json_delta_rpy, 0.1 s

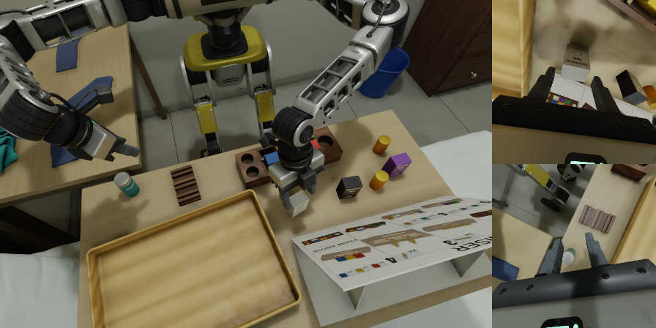R 405 -284 978, -29 32 -91, 75 67 0, 37. L 558 72 861, 25 8 -97, -32 95 0, 60. Base. Camera 805 -78 1471, -51 7 -86, 21 98 -5

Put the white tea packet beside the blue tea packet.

{"left": {"position": {"x": 0.0, "y": -0.2, "z": -6.0}}}
